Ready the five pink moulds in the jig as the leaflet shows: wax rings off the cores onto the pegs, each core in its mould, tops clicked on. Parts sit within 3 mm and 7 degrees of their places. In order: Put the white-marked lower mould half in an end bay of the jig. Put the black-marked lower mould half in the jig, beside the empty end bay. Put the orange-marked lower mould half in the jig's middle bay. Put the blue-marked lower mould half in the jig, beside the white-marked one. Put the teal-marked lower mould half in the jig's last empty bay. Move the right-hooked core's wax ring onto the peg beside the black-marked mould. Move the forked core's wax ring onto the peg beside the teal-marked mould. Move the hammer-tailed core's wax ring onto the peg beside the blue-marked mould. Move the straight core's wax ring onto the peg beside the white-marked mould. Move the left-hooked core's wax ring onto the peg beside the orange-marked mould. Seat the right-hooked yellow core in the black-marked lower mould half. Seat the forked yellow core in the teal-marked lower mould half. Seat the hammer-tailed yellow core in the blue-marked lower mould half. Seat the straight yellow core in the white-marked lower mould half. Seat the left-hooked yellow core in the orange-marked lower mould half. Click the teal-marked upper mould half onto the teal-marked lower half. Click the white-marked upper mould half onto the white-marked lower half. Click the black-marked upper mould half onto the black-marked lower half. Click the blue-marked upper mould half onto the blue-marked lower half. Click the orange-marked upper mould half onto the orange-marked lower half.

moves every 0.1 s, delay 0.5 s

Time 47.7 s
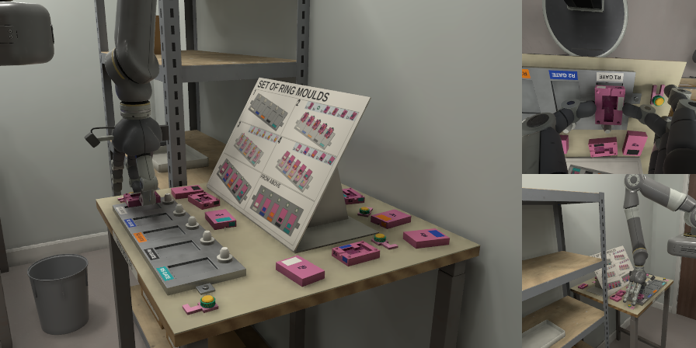C516 R435586493498600503454497589040t500468658i530600673m500531660r470607671e441419500

R500500500
hold
hold
Rt500502499m500498499r500502499
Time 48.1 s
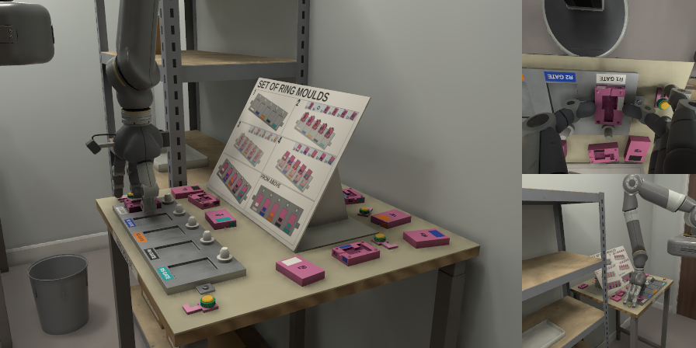C516 R435589493499600503454497589040t500468658i530600673m500531660r470607671e442422501

Rt500501500m500499500r500501500
Rt500498500m500501500
Rt500497500m500503500
Rt500496500m500504502
Rt500496501i500508496m500503501r500506496
Ri500516490r500512491
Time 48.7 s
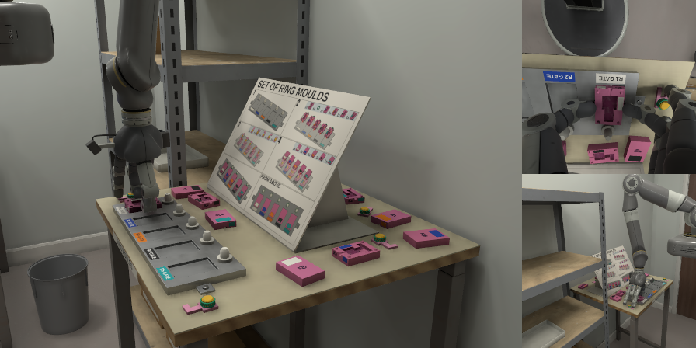C516 R435589493499600503454497589041t500468658i530600673m500532660r470607671e442422501

Ri500519488r500509493
Ri500515489r500512490
R500499500i500509493r500511491
R500498500i500506495
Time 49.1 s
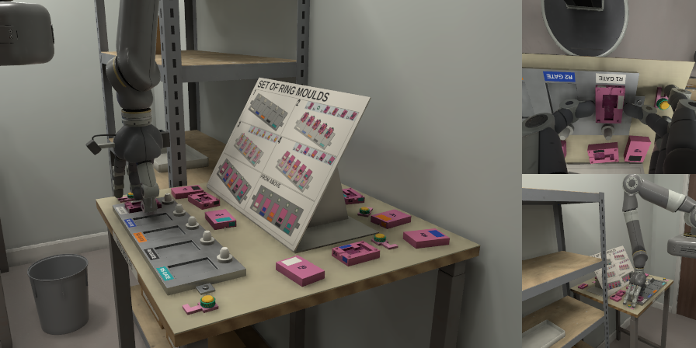C516 R435589493499600503454497589047t500465658i530600673m500535661r470606671e442422501

R500497500r500508493
hold
hold
Rr500503497
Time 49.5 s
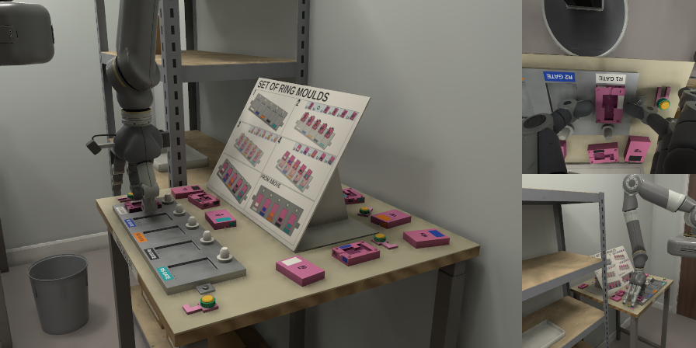C516 R435589493499600503454497589050t500463659i530620661m500536661r470615665e441421501

hold
hold
R500492499
R500485499
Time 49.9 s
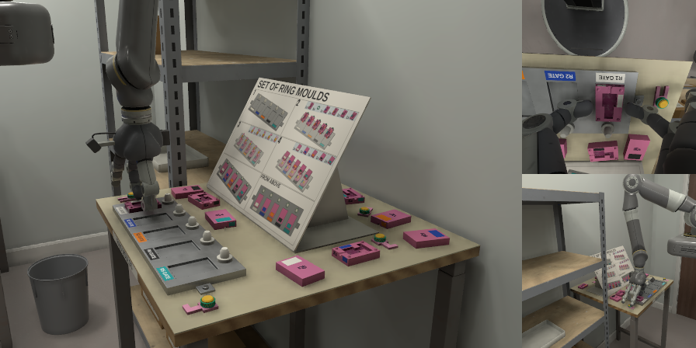C516 R435588493499600503454497589050t500462659i530624657m500536661r470622659e441421501

R500484500
R500486500
R500492500
hold
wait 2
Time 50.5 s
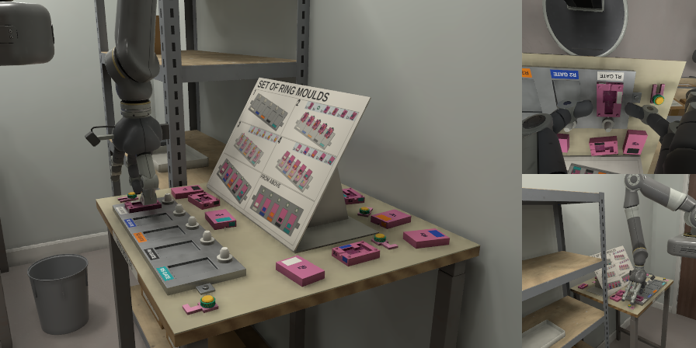C516 R435583493499600503454497589050t500462659i530624657m500536661r470622659e440415498

Rt500493507i500496504m500507507r500499501
Rt500479515i500485511m500524515r500491507
Rt500458517i500474517m500536516r500478514
Rt500458511i500475515m500540510r500472516
Rt500469503i500480510r500478511
Rt500485499
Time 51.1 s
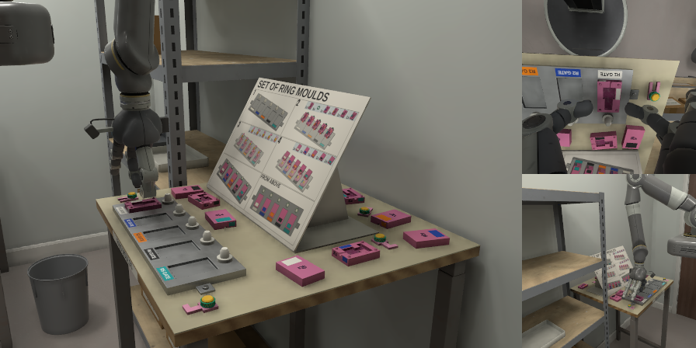C516 R435581493499600503454497589050t500462660i530624657m500536662r470622659e440413497

Rt500491498m500508499
Ri500498501
Rm500504499
R500499500t500504500i500495501m500496500r500495501
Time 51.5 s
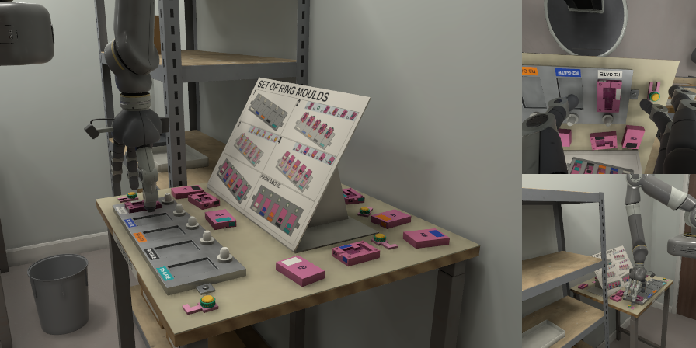C516 R435581493499600503454497589135t500420678i530599674m500579679r470598675e440413497

R503497500500496500500t500512500i500487501m500488500r500487501
R507494501500490500500i500488500r500487500
R512491503500483500500t500510499i500490499m500490499r500490499
R515488504500477500500t500507499i500490499m500490499r500490499
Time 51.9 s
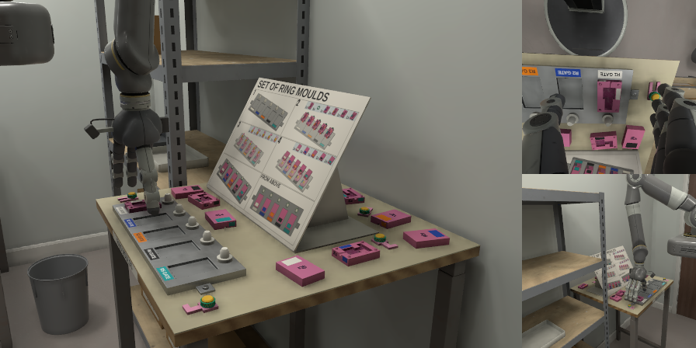C516 R435581493499600503454497589152t500408676i530591678m500590678r470591678e440413497

R518488506500472500500t500507500i500489500m500489500r500489500
R520491507499468500500t500506500i500488500m500488500r500488500
R522494510500466500500t500507500i500488500m500488500r500487500
R522496512500466500500t500508500i500488500m500488500r500488500
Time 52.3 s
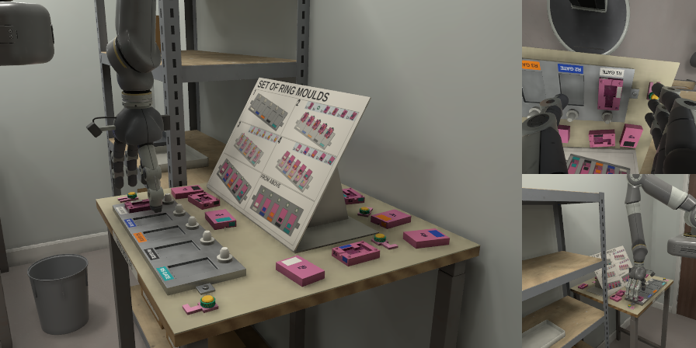C516 R437579493498600503445497583136t500419676i530578679m500578679r470578679e440410495

R522498512500466500500t500508500i500488500m500488500r500488500
R522499512500466500500t500509499i500488500m500488500r500488500
R522500512500466500500t500510500i500488500m500488500r500488500
R522501513500466501500t500511500i500488500m500488500r500488500e525510481
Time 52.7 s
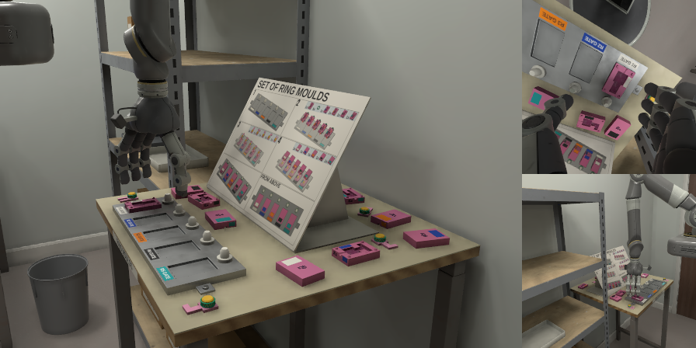C516 R445574496497600501413497550115t500427676i530565678m500565678r470564678e445407487

R520504512500469501500t500511500i500489500m500489500r500489500e522512485
R517507511500472500500t500511500i500495500m500495500r500495500e519514489
R513511508501479500500t500511500i500496500m500496500r500496500
R509514505501486500500t500512500
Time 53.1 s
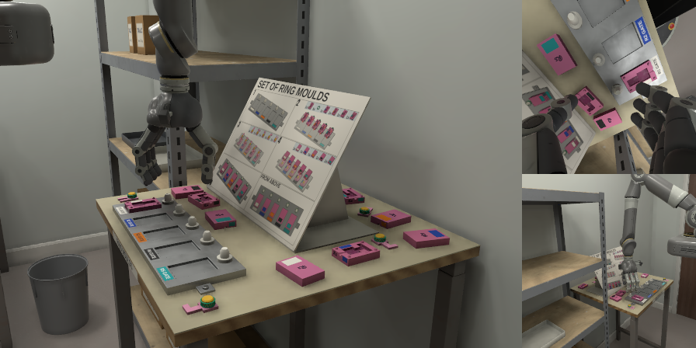C516 R455574501497600500400497498091t500436676i530550678m500550678r470550678e456409478

R504514502500492499500t500512500
R501511501t500502500i500497500m500497500r500497500
R500508501t500503500i500499500m500499500r500499500
R500505500t500502500i500499500m500499500r500499500
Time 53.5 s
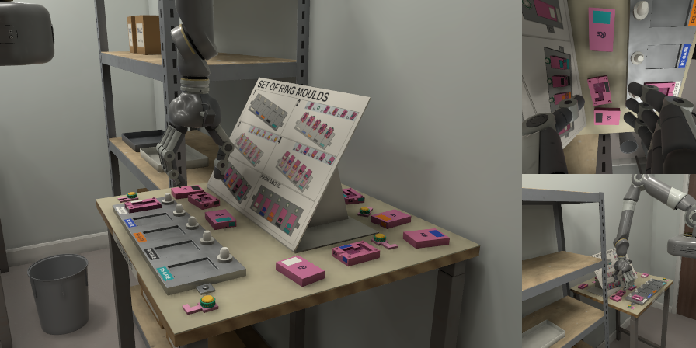C516 R464576506497600498412496454068t500448676i530539678m500540678r470539678e465415473

R500502499t500506499i500498500m500498500r500498500
Rt500502500i500499500m500499500r500501500
Rt500502500i500501500m500501500
R500500500
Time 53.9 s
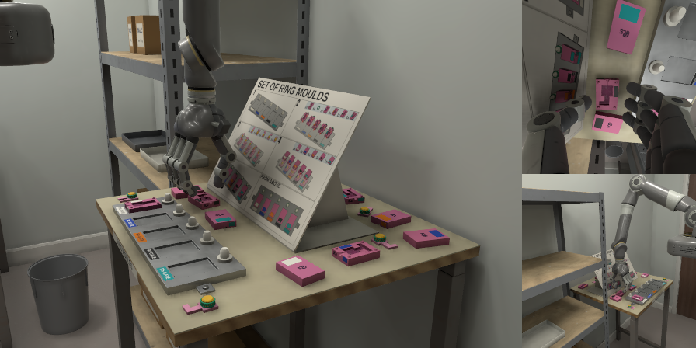C516 R465582508497600498417496445056t500457676i530537678m500537678r470536678e466420476

R500501500m500501500
R501504499500499501500
R501508499
R501511499
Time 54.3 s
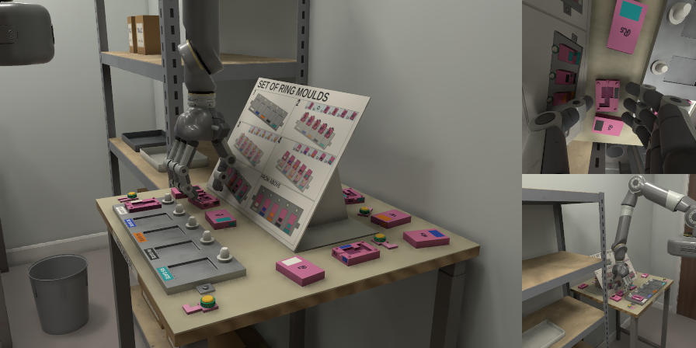C516 R465582507498600498417497445052t500461676i530536678m500536678r470536678e466420477

R500511500
R499507500
R500504500
hold
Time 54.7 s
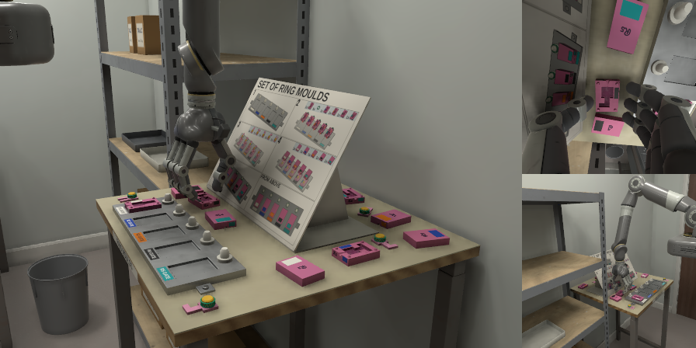C516 R465584507497600498417496444052t500461676i530537678m500537678r470537678e467422476

hold
Rt500504500i500496500m500496500r500496500
R500501500500500500500t500505500i500495500m500495500r500495500
Rt500505500i500495500m500495500r500495500
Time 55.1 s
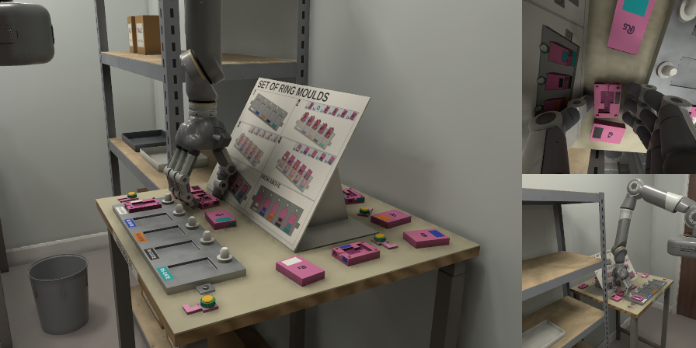C516 R465588507497600498417496444052t500461676i530537678m500537678r470537678e467425478

Rt500505500i500495500m500495500r500495500
Rt500501500i500495500m500495500r500495500
Ri500495500m500499500r500500499
Rt500506498i500498499m500498499r500498499
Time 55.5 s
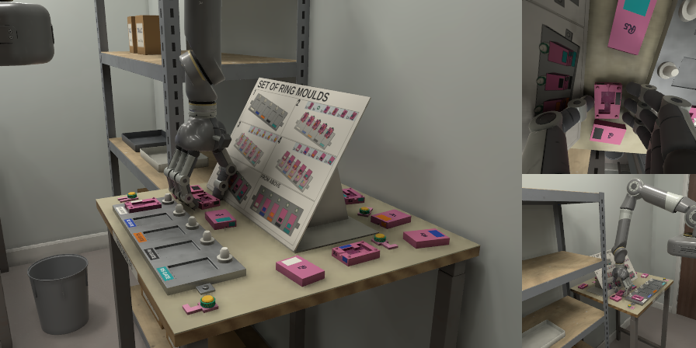C516 R466588507497600498417496444049t500462676i530535678m500535678r470535678e467425479

Rt500512497i500497499m500496499r500496499
R500499499t500517496i500494498m500493498r500493499
R500491498t500515496
R500483496500502500500t500514496i500492498m500492498r500492498
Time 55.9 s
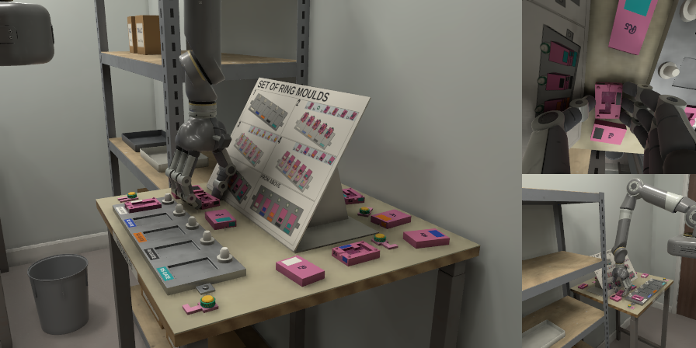C516 R466588507497600498417497444043t500464676i530530678m500531678r470531678e467424479

R500477486500510500500
R501476474500519500500
R502480460500529500500
R502486450500537500500
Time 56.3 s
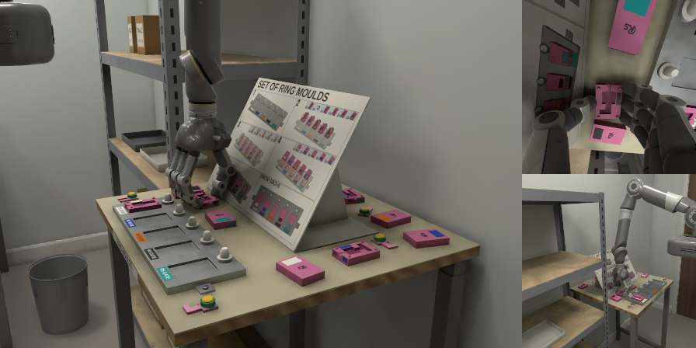C516 R466587507497600498417496444040t500467675i530530678m500531678r470531678e467423478

R501492445500541501500
R500495443500542501500
R500497443499542501500
R500499443498542501500
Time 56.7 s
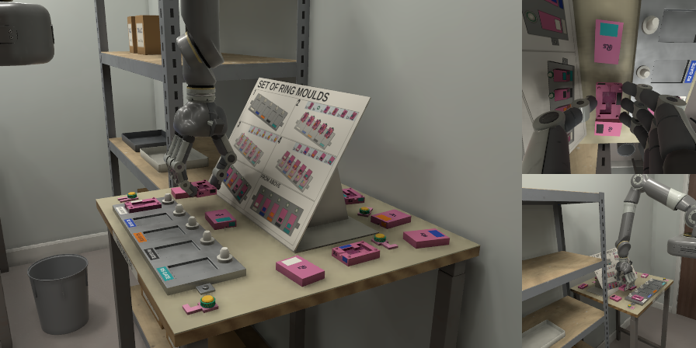C516 R466577496497600499405497470040t500467675i530530678m500531678r470531678e464412471

R499502443498541501500
R498503445499539501500
R493506453499533500500
R489510463500525499500
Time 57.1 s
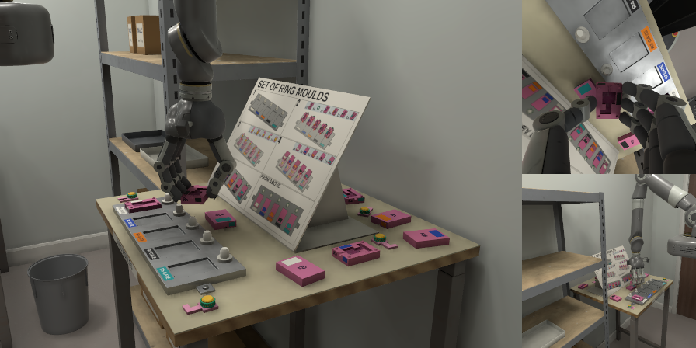C516 R466574471496600501406496534040t500467675i530530678m500531678r470531678e464406463

R490514479500515499500e514517495
R494515491500507499500
R499511497
R500507499
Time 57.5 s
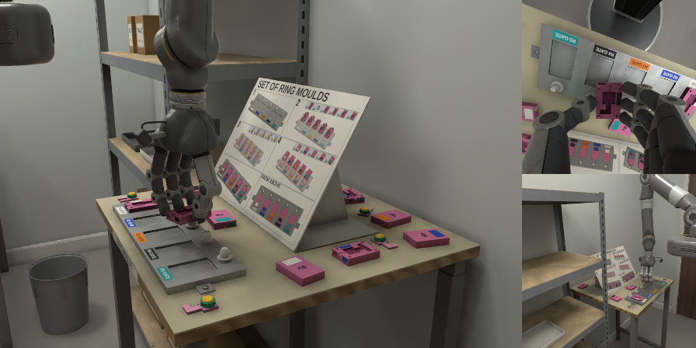C516 R465576447496600502441496581040t500467675i530530678m500530678r470531678e470408451

hold
hold
hold
hold
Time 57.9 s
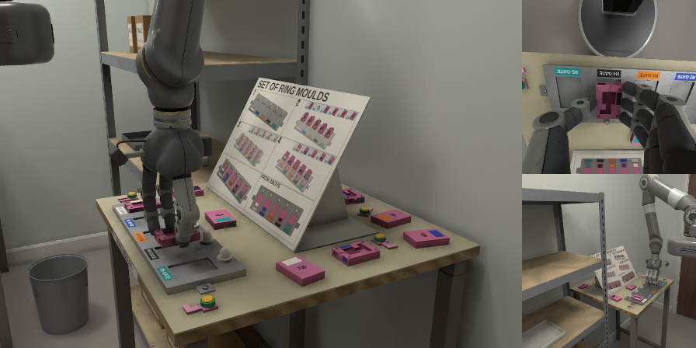C516 R462581441498600503454496589040t500467675i530530678m500530678r470531678e475415450

R499504501500501500500
R499508501
R500507500
R500504500
R500501500
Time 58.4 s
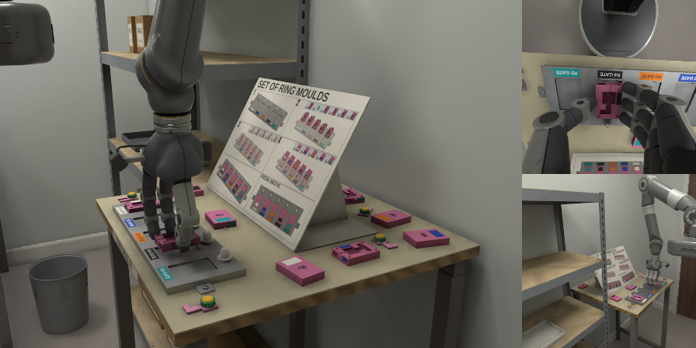C516 R462582441498600503454496589040t500467675i530530678m500530678r470531678e475416451

hold
hold
Rt500507498i500496499m500496499r500496499
R500500500t500499500i500499500m500499500r500499500
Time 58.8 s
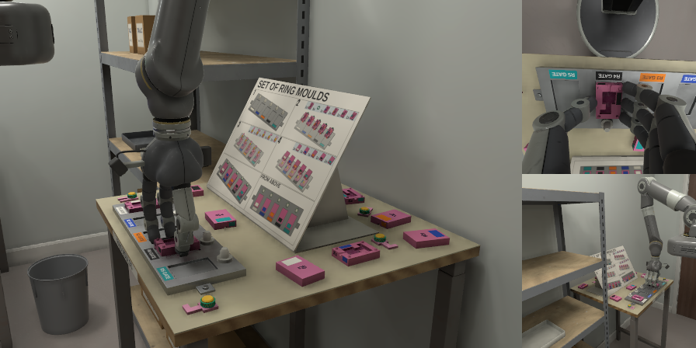C516 R462585441498600503455496589039t500468675i530530678m500531678r470531678e477419452

R500499500t500498500i500502500m500502500r500502500
Rt500498500i500503500m500503500r500503500
R500499500t500497500i500504500m500504500r500504500
R500498500i500504500m500504500r500504500
hold
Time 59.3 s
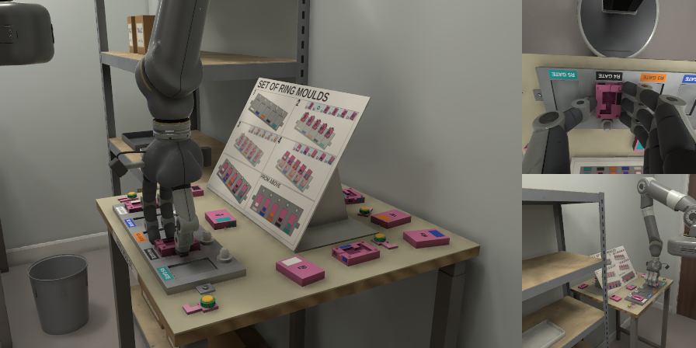C516 R462585441498600503455497589041t500467675i530531678m500531678r470531678e476419453

Rt500498500i500502500
hold
hold
R500491500t500497500i500503500m500503500r500502500
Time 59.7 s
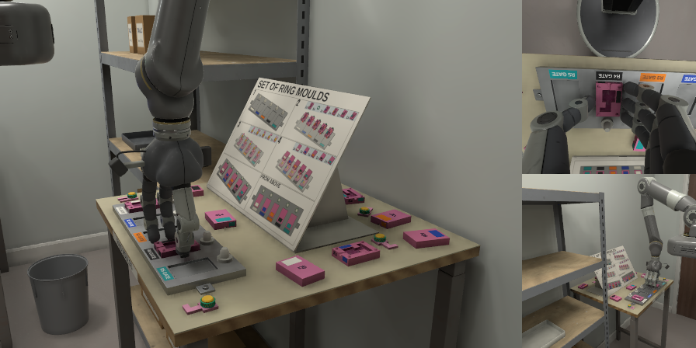C516 R462584441498600503455496589048t500463675i530535678m500535678r470535678e476418452

R502482502500501500500
R509476509500502501500r500502500
R518474517500502502500
R528471527500504502500
R532468535500505501500
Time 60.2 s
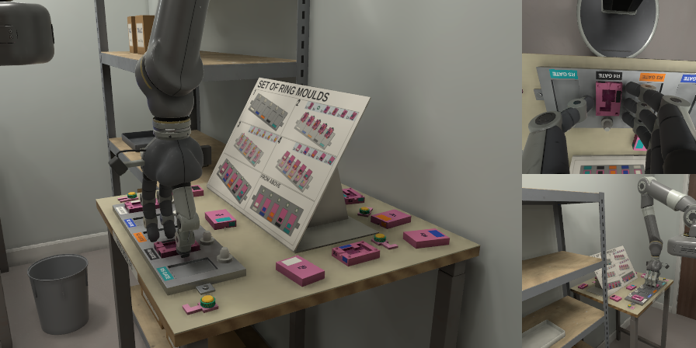C516 R462583441498600503455496589052t500461675i530537678m500537678r470537678e475416451

R529464539500506500500
R524461541500507499500
R522460540500506499500
R522459541500506499500
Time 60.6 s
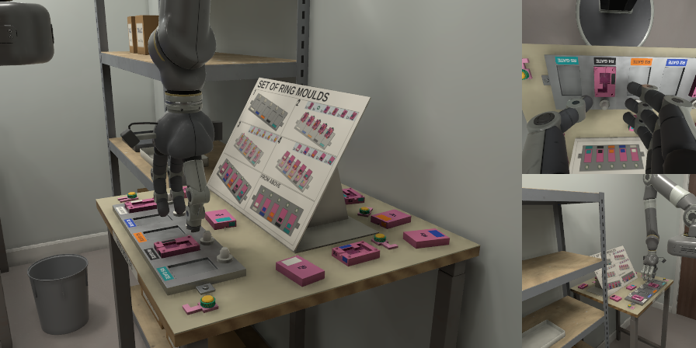C516 R469571449497600503459496591056t500460675i530539678m500539678r470538678e468403444

R524460541501505499500
R525462542501505500500
R525462541500505501500
R525462541500504501500e490495510
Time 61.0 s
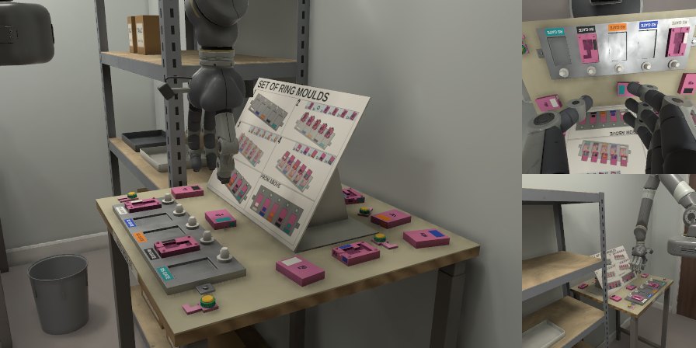C516 R481554466499600503467497594056t500459675i530539678m500539678r470539678e457392442

R524462542501503500500
R524462542501503500500
R527465543500503500500
R531471544500503500500
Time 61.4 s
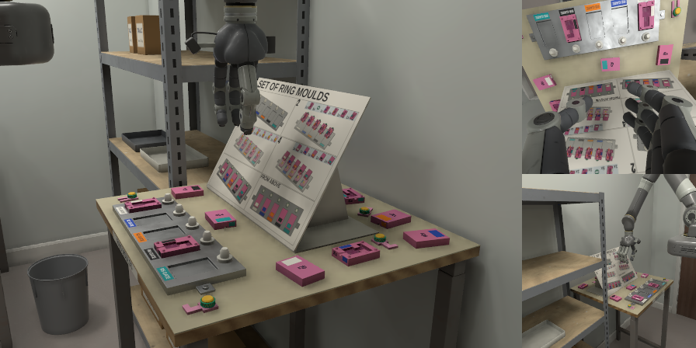C516 R492536484499600503475497597056t500459675i530539678m500539678r470539678e450386444

R536483544500503500500
R539495544500503500500
R537508545500503500500
R529518546500504500500
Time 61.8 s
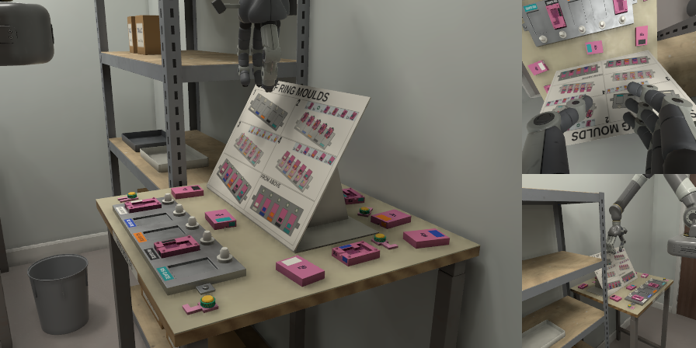C516 R503519503499600503480497598056t500459675i530539678m500539678r470539678e448387449

R515526548501507501500
R503532548501510502500
R494539545501516504500
R489545539501523505500
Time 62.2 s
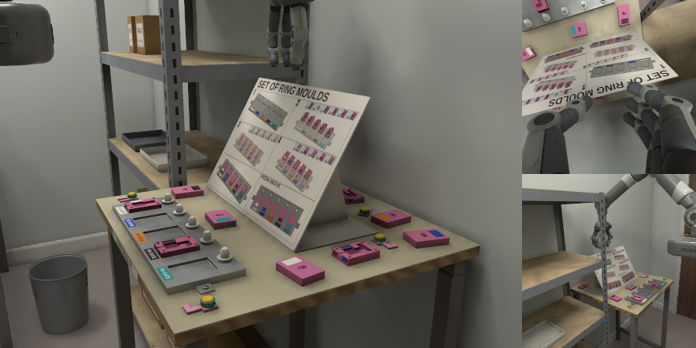C516 R519515523498600503485497599056t500459675i530539678m500539678r470539678e458399461

R491549528502529505500
R494550518503533505500
R497550510503535505500
R500550504503536505500
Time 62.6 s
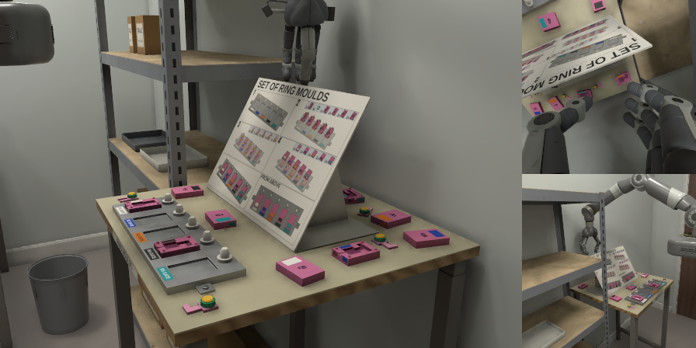C516 R522529544494600503502497600056t500459675i530539678m500539678r470539678e465418476

R501547501503534503500
R502542499503531502500
R503538499502528500500
R504536499499524499500
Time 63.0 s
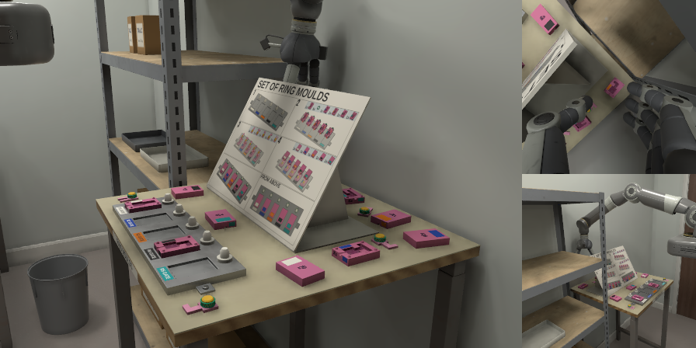C516 R519550554488599510549497587056t500459675i530539678m500539678r470539678e468434484

R503527501496513497500
R503516504493503495500
R503509505491494493500
R502507505491489493500
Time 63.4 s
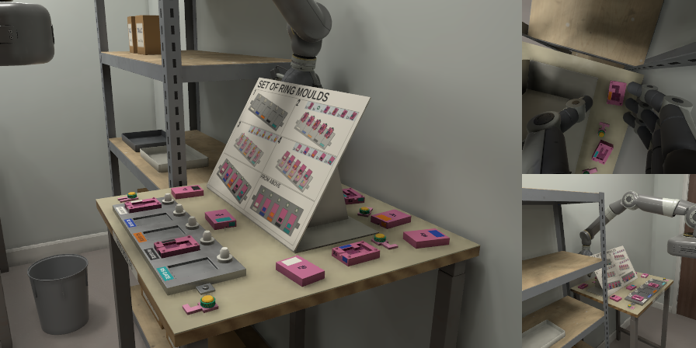C516 R520569555491598518584498555056t500459675i530539678m500539678r470539678e470443486

R501510504493491494500
R500513502496495497500
R500511500
R500507499500499499500
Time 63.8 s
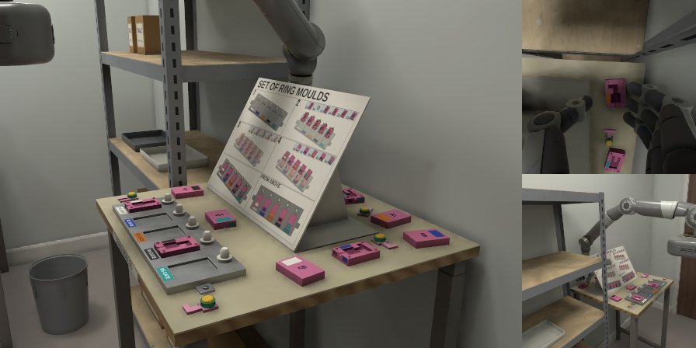C516 R521577556498600509587497549056t500459675i530539678m500539678r470539678e465451493

hold
hold
hold
hold
